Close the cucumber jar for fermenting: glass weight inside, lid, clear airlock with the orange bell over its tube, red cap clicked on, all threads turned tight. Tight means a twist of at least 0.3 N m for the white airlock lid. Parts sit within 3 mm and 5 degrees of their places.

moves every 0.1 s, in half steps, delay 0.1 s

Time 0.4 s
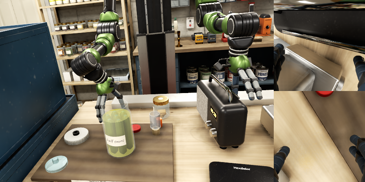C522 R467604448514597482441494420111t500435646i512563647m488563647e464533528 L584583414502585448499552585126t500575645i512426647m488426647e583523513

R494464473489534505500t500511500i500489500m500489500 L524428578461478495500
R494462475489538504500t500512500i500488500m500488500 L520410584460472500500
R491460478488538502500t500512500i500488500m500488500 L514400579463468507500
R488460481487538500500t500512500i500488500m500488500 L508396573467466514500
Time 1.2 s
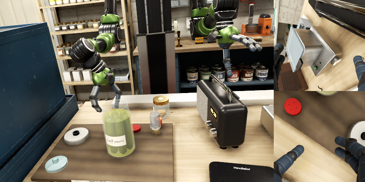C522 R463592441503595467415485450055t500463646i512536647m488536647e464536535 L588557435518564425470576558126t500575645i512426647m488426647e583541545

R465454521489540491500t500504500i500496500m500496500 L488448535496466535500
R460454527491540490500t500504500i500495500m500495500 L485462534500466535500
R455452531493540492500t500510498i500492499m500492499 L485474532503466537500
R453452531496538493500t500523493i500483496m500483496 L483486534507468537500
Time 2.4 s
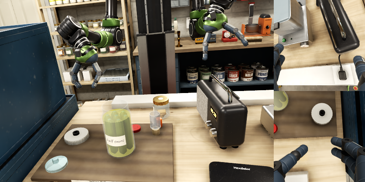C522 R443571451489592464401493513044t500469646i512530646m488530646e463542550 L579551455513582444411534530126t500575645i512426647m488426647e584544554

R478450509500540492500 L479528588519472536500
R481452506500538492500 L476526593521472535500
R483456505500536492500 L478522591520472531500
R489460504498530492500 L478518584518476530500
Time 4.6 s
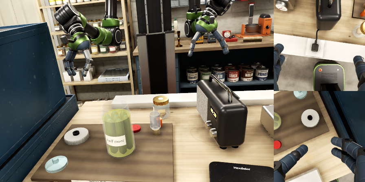C522 R438559452484593468411500545044t500469646i512530646m488530646e462542551 L573558479497592461400500509126t500575645i512426647m488426647e583546576

R495498506 B499499504
R492498509500502500500 B499498505
R492498509500504500500 B499497506
R488498510 B499497507
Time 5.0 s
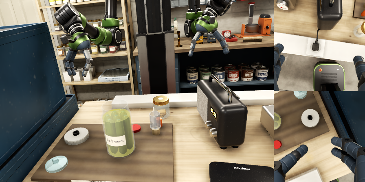C522 R438559452484593468411500545044t500469646i512530646m488530646e462542550 L573558480497592461400500508126t500575645i512426647m488426647e582546577

R486498510500504500500 B499498508
R485498513500504500500 B498497509
R486498515500506500500 B498496510
R484498517500506500500 B498496511
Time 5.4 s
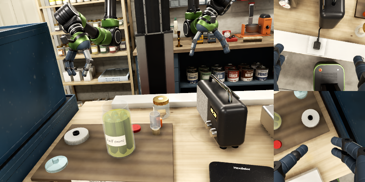C522 R438559452484593468411500545044t500469646i512530646m488530646e462542550 L574558481498592461400500506126t500575645i512426647m488426647e581546579

R481498519500506500500 B498496513
R478500517500508500500 B498495513
R479500519500508500500 B498494514
R475500520500508500500 B497494515
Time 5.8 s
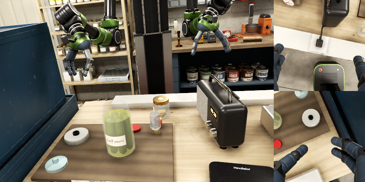C522 R439558452484593468410500545044t500469646i512530646m488530646e461543550 L577558484499592461400500502126t500575645i512426647m488426647e580546582

R473498521500508500500 B497495516
R474498523498508501500 B497494517
R474496525498510501500 B497494518
R472498523500510500500 B497493518
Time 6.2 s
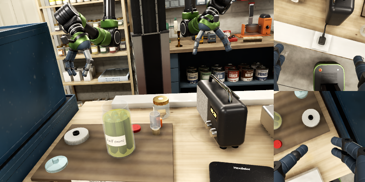C522 R439559452484593468410500544044t500469646i512530646m488530646e461543550 L579558488501592461400500497126t500575645i512426647m488426647e578546585

R468500527500510500500 B497493519
R467500527501512502500 B497493520
R467500527501512502500 B496493521
R467498527500512500500 B496492521
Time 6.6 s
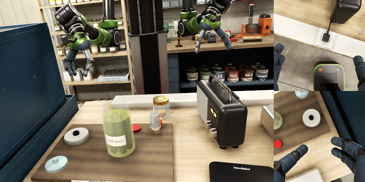C522 R439559452484593468410500544044t500469646i512530646m488530646e460544550 L583558492503592461400500491126t500575645i512426647m488426647e576546589

R465498530500512500500 B496492522
R463498530500512500500 B496492522
R461498531500512500500 B496492523
R461498531500512500500 B496491523
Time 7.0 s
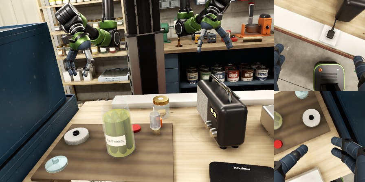C522 R439559452484593468410500545044t500469646i512530646m488530646e460544550 L586558498506592461401500485126t500575645i512426647m488426647e572546594

R461498531500512500500 B496491524
R461498531500514500500 B496491524
R460498533500514500500 B496491524
R460498533500514500500 B496491525
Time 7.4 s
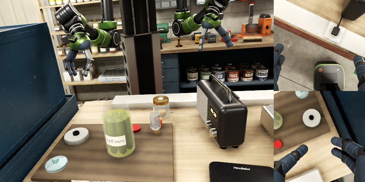C522 R439559451485593468410500544044t500469646i512530646m488530646e459544550 L588558503508592462402500479126t500575645i512426647m488426647e569546599

R458500534501514502500 B496491525
R458498534501514502500 B496491525
R458498534500514500500 B496491525
R458498534500514500500 B495491526
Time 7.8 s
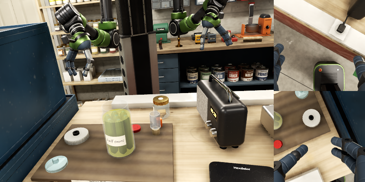C522 R439559451484593468410500544044t500469646i512530646m488530646e459545550 L591558510511592463404500471126t500575645i512426647m488426647e564546604

R458498534500514500500 B495490526
R458498534500514500500 B496490526
R456500534500514500500 B496490525
R458500532500514500500 B496491525
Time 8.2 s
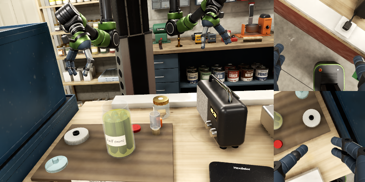C522 R439558451484593468410500544044t500469646i512530646m488530646e458545550 L593558517514592463407500464126t500575645i512426647m488426647e559546608

R458500534501514502500 B495491525
R458498534501514502500 B496491526
R459498536500514500500 L501498504 B496491525
R458498534500514500500 B496491525
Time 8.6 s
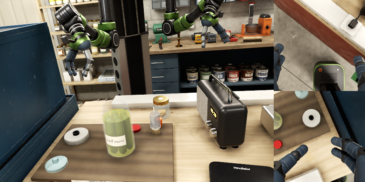C522 R439559451484593468410500544044t500469646i512530646m488530646e458545550 L595558524517592465410500457126t500575645i512426647m488426647e554546612

R459498531500514500500 B495491524
R459500531500512500500 B496491524
R460500533500512500500 B496491524
R459498531500512500500 B496492523
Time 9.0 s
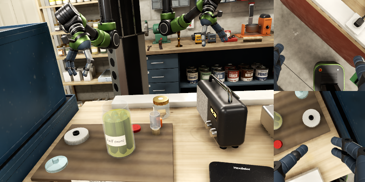C522 R439559451484593468410500545044t500469646i512530646m488530646e459546549 L596558531519592466413500450126t500575645i512426647m488426647e549546616

R461498531501512502500 B496492523
R463498530501512502500 B496492522
R463500530500512500500 B496492522
R465498528500512500500 B497493521
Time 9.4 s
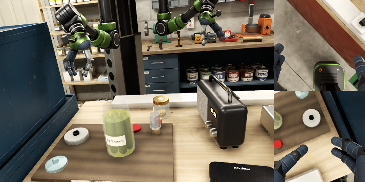C522 R439559451484593468410500544044t500469646i512530646m488530646e459546549 L597558538522592467417500444126t500575645i512426647m488426647e544546619

R465498528500512500500 B497493520
R467498527500512500500 B497493519
R468500527500512500500 B496493519
R468500527500510500500 B497493518
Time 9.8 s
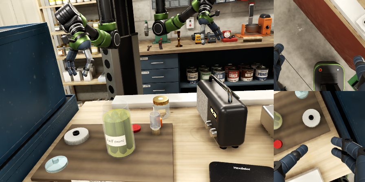C522 R439558451484593468410500545044t500469646i512530646m488530646e460546549 L597558543524592469420500439126t500575645i512426647m488426647e539546621

R470498524500510500500 B497493517
R470498524500508500500 B497494517
R473498521500508500500 B497495516
R475498520500508500500 B497495515
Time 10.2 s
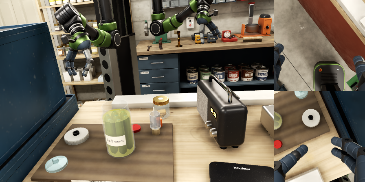C522 R439559452484593468411500545044t500469646i512530646m488530646e460545549 L597558548525592470424500435126t500575645i512426647m488426647e535546623

R477498520499508503500 B498495513
R477498520499508503500 B498495513
R478500517500508500500 B498495512
R479500515500506500500 B498496511
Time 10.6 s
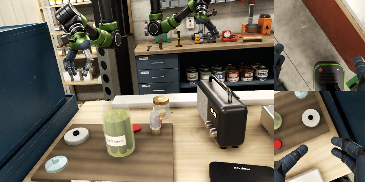C522 R439558452484593468411500545044t500469646i512530646m488530646e461545549 L596558552527592471427500432126t500575645i512426647m488426647e532546624

R481500514500506500500 B498497510
R483498514 B498497509
R486498515500504500500 B499497508
R487498512500504500500 B499497506
